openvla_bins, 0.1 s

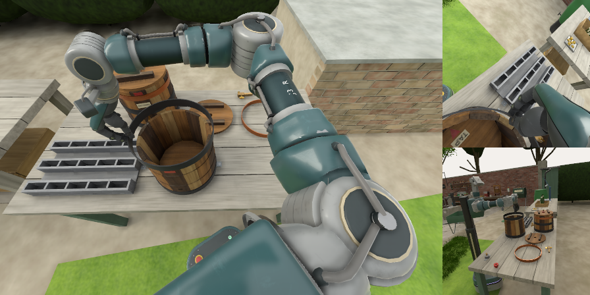R -279 -34 477, 32 46 83, -93 33 17, 0, tips 15 42 124, 23 53 125, 7 55 124, -10 42 56, -22 42 51. Base. Head -31 58. Camera 629, 0 -53 -85

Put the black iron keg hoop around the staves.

128 129 131 128 128 128 0 128 128 128 128 128 128 128 128 128 128 128 128 128 128 128 128 128 128 128 128
